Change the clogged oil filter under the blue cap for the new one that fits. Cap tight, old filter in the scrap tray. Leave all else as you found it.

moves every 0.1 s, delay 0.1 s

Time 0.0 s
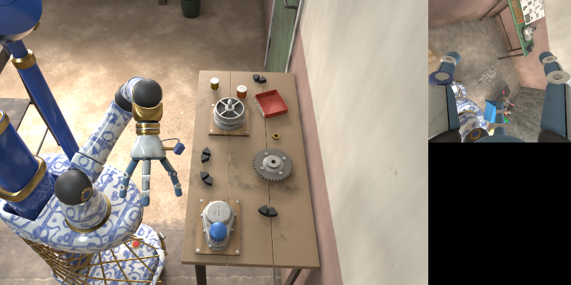C552 R456699361503561421418457463142t500418647i571541647m429541647e426718461

hold
B501503500
B504511500
B508523500
B512535500
B515544500
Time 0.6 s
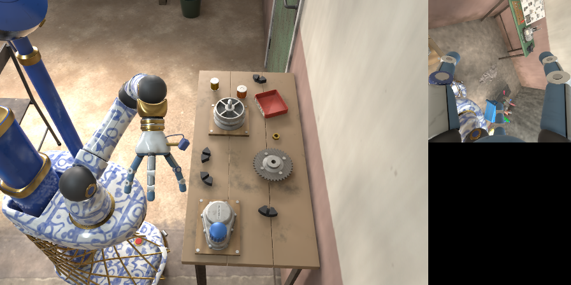C552 R461699367503562421417457463142t500418647i571541647m429541647e432718468

B517550501
B519555501
B520558500
B520557500
B519554500
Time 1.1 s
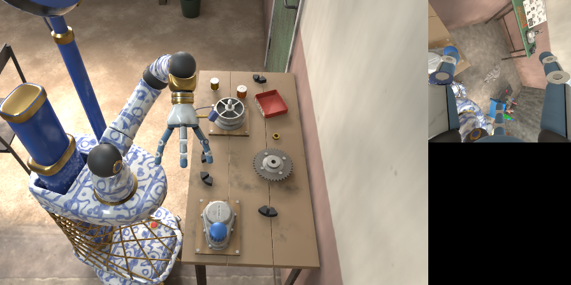C552 R480699391503561421418457463142t500418647i571541647m429541647e450718492

B516547501
B513538500
B510529500
B507518500
hold
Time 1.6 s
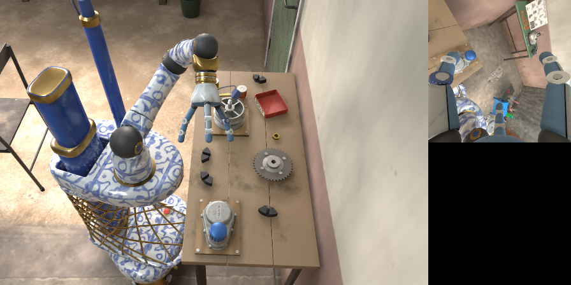C552 R492699407503561421418457463142t500418647i571541647m429541647e462718507

hold
hold
hold
R506497498500500493500t500501500i499500500m501500500
R511493495500501485500t500507500i494497500m506497500
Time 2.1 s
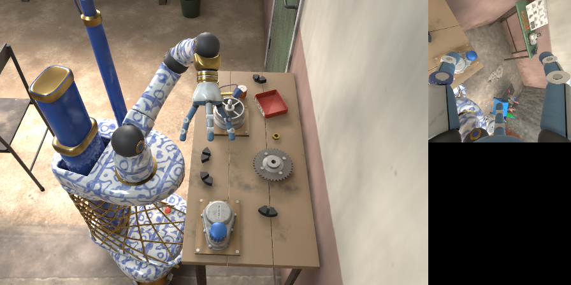C552 R493699407505561421416460463142t500418647i571541647m429541647e462717507

R517489493501502477500t500512500i490494500m510494500
R521487493502502472500t500511500i490494500m510494500
R523484493504503468500t500509499i491495499m509495499e503494495
R522482494505503466500t500506500i491495500m509495500e504495495
R521481494506503467500t500505500i491494500m509494500
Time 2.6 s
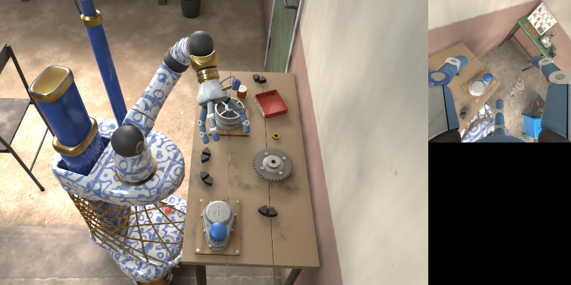C552 R505690403534555424406514468113t500434647i555532647m445532647e464714505

R520481495508503467500t500505500i490494500m510494500
R518480495509504467500t500507500i490494500m510494500
R517479495510504467500t500508500i496498500m504498500
R515479495511503468500t500508500i496498500m504498500e502493494
R513479495513503469500t500508500
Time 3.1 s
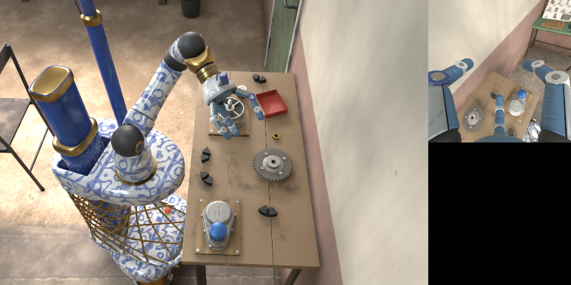C552 R514680401556544430426564480093t500443647i546526647m454526647e464710502

R511478494514504470500t500499500i495497500m505497500
R510478494514504470500t500510500i481489497m519489497
R508478493515503470500t500501500i499500500m501500500
R507478493516503470500t500504500i503502500m497502500e500493494
R505479492517503471500e501493493
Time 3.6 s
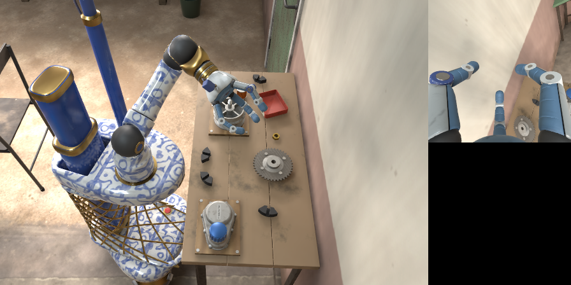C552 R519668398571528436470595507077t500450647i539523647m461523647e464705498

R505480492518503472500e500493494
R503480491518503472500e499492494
R501480490518503472500e499493495
R500481488519502472500e498492494
R498482487520502472500e498491494
